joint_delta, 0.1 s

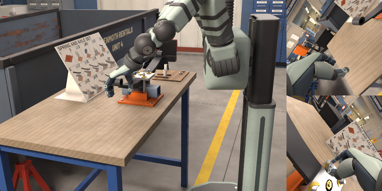R joints 159 -6 38 123 36 -5 34, 457 -64 945, 3 -1 -100, 98 -21 3, 6, tips 13 27 104, 14 53 105, 6 38 52, -9 36 47. L joints 168 10 -44 116 -36 -22 -37, 432 382 998, 0 -1 -100, -97 25 0, 40, tips 37 -22 103, 17 -75 105, 6 -75 107, -11 -74 102. Torso joints 634. Base. Camera 232 1479 1388, 11 -93 -34, -99 -10 -3

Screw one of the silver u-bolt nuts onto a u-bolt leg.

R426450581396705352688494t504517494i502485495m500500500r500500500 L499500501500500501500499t500500500i500501500m500501500r500499500 B500500500
